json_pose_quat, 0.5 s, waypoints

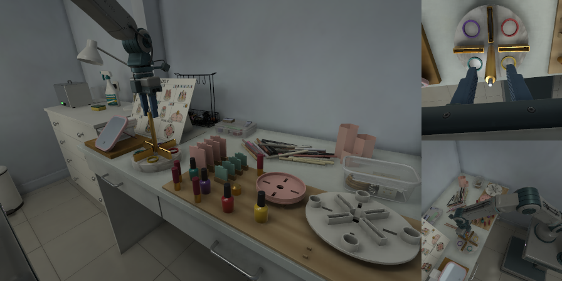R 591 233 184, 1 0 -100, -5 -100 0, 40. Base. Camera 177 -368 349, 72 59 -37, 61 -79 -7
{"arm": {"position": [0.591, 0.233, 0.184], "rotation": [0.001, -1.000, 0.024, -0.004], "gripper": 0.040}, "base": [0.000, 0.000, 0.000]}

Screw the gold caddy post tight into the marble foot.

{"arm": {"position": [0.589, 0.235, 0.168]}, "base": [0.000, 0.000, 0.001]}
